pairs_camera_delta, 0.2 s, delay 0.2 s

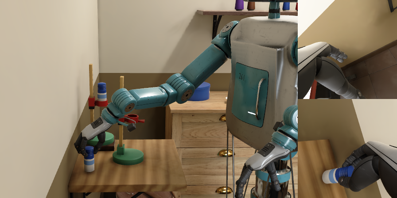R -206 188 1426, -18 84 51, -89 9 -45, 22, tips 13 30 123, 21 65 124, 3 70 125. L 292 246 1082, 4 96 26, 95 -12 30, 96, tips 15 12 123, 21 -106 124, 4 -106 125. Base. Camera 610, 1 -97 -25

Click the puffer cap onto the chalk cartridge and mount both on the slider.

R: position x=+0 y=-26 z=-6 rotation rx=+0.0 ry=+0.0 rz=-0.1 grip=-15 thumb thumb_x=+5 thumb_y=+32 thumb_z=-13 index index_x=-1 index_y=-20 index_z=-7 middle middle_x=+1 middle_y=-11 middle_z=-4 | L: position x=+0 y=-1 z=+0 | base forward=+0 left=+0 turn_left=+0.0
